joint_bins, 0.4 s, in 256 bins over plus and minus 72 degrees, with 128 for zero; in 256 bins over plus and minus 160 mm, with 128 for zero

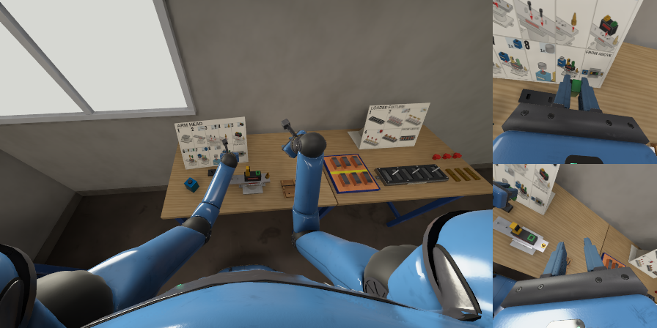R joints 0 16 131 0 -102 135, 579 -218 388, 71 -1 -71, 49 -71 50, 35. L joints -20 26 66 -23 -47 -150, 731 47 161, 76 2 -64, 3 -100 0, 19. Torso joints 836. Base. Camera 104 -5 893, 60 -4 -80, -7 -100 0

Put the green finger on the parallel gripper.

128 128 128 128 128 128 95 116 135 136 123 110 134 19 128 128 128 128
